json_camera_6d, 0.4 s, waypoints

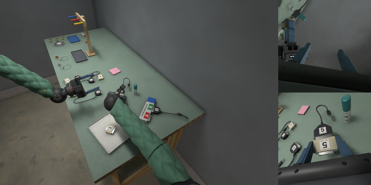R -131 18 927, 2 -17 98, 95 31 3, 59. L -263 -65 837, 89 -39 25, -30 -90 -32, 74. Camera 748, 2 -71 -71
{"right": {"position": [-0.131, 0.018, 0.927], "rotation": [0.310, -0.935, -0.170, 0.950, 0.309, 0.032], "gripper": 0.059}, "left": {"position": [-0.263, -0.065, 0.837], "rotation": [-0.348, -0.205, 0.915, -0.304, -0.898, -0.317], "gripper": 0.074}}

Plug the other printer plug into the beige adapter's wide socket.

{"right": {"position": [-0.130, 0.049, 0.952], "rotation": [0.116, -0.977, -0.180, 0.991, 0.127, -0.051], "gripper": 0.049}, "left": {"position": [-0.263, -0.065, 0.837], "rotation": [-0.348, -0.206, 0.915, -0.304, -0.898, -0.318], "gripper": 0.074}}
